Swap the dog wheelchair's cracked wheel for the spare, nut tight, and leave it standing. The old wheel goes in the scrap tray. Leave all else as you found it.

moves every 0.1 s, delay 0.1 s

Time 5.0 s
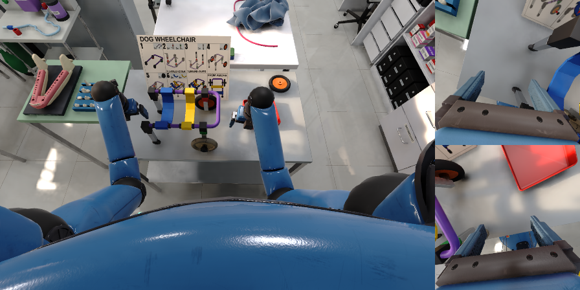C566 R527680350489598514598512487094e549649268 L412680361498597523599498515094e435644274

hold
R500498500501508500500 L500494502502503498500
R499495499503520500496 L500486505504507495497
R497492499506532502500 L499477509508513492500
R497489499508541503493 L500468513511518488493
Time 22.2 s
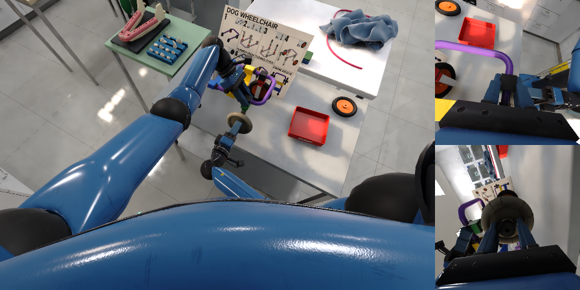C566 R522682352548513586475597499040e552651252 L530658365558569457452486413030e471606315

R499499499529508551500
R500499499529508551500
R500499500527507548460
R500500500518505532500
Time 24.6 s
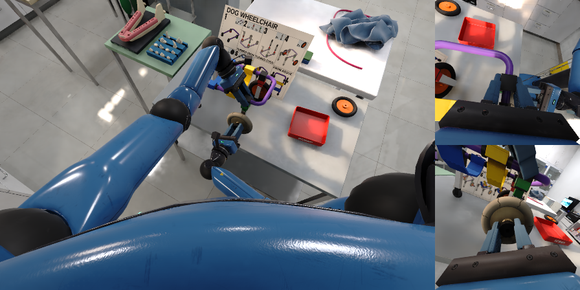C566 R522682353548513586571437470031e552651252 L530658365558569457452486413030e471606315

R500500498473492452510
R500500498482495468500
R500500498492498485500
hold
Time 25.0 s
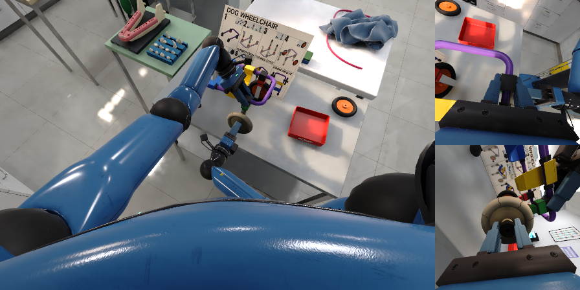C566 R522682352548513586517402506038e552651252 L530658365558569457452486413030e471606315

hold
R500500499500500500500
hold
hold
R500499500
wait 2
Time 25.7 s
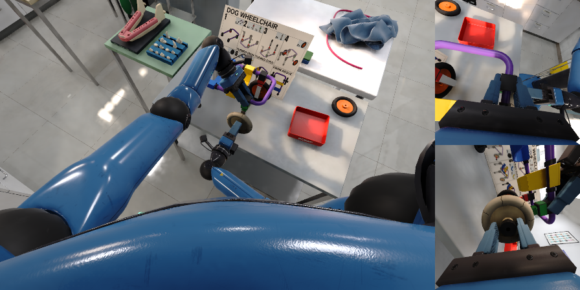C566 R522682352548513586513401508041e552651252 L530658365558569457452486413030e471605315

hold
R500499499
hold
hold
R499499499
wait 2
R500499500512503522500
R500499500524507543500
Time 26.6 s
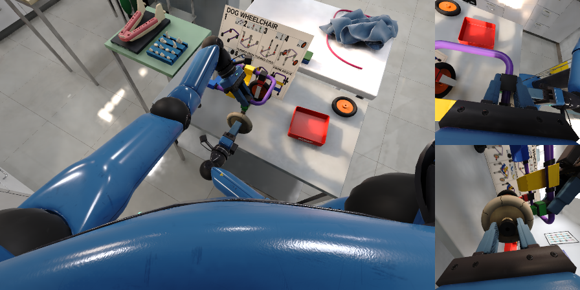C566 R521682352548513587526403501041e552651252 L530658365558569457452486413030e471605315

R500500499528508550500
R500500499528508551500
R500499499529508551500
R500499499529508551500
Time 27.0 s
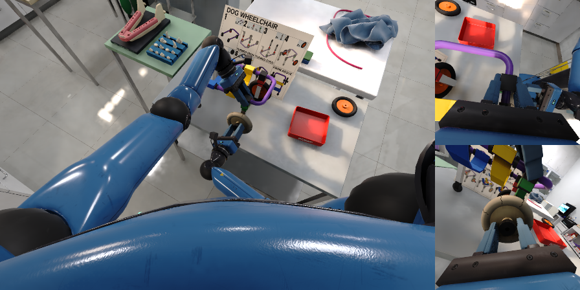C566 R522682352548513587581456462041e552651252 L530658365558569457452486413030e471605315

R500500499529508551500
R500500500528508551500
R500499500528508551500
R500499499528509551500
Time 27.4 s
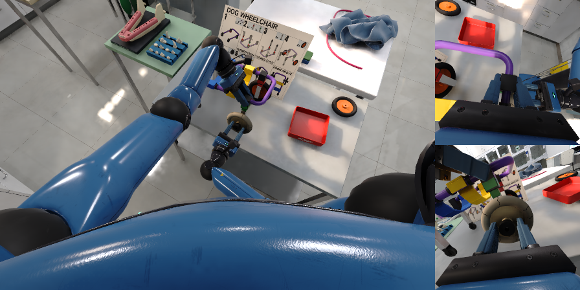C566 R522682352548513587576542451041e552651252 L530658365558569457452486413030e471605315

R500500499528509551500
R499500500529508551500
R500499500529508551500
R500499499528508551500
